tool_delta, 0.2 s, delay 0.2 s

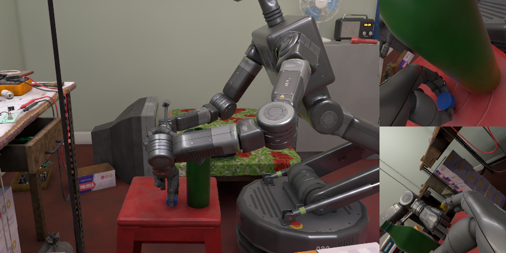R -77 413 1188, 51 0 -86, -86 -1 -51, 96, tips 15 -12 123, 21 106 124, 4 106 125, -13 107 122, -28 104 102. L -55 537 1008, 0 100 0, -5 0 -100, 25, tips 15 -26 124, 24 -66 125, 6 -66 125, -10 -40 63, -21 -39 57. Camera 996, 0 29 96, 100 0 0

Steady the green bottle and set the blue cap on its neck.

R499501511 L499500411497498505485t503470489i498517494m500516494r500500497l500500497
